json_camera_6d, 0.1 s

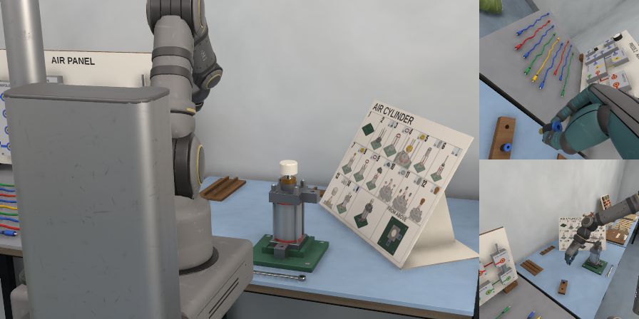R -149 -25 1599, 11 91 40, -83 -14 54, 4, tips 13 28 104, 13 50 105, 5 38 53. Base. Camera 1414, -2 -96 -27
{"arm": {"position": [-0.149, -0.025, 1.599], "rotation": [-0.549, 0.394, -0.737, -0.828, -0.137, 0.543], "gripper": 0.004, "thumb": [0.013, 0.028, 0.104], "index": [0.013, 0.050, 0.105], "middle": [0.005, 0.038, 0.053]}, "base": [0.000, 0.000, 0.000]}

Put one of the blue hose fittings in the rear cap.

{"arm": {"position": [-0.088, -0.026, 1.538], "rotation": [-0.499, 0.391, -0.774, -0.861, -0.120, 0.494], "gripper": 0.000, "thumb": [0.014, 0.038, 0.101], "index": [0.015, 0.039, 0.101], "middle": [0.005, 0.038, 0.053]}, "base": [0.000, 0.000, 0.000]}
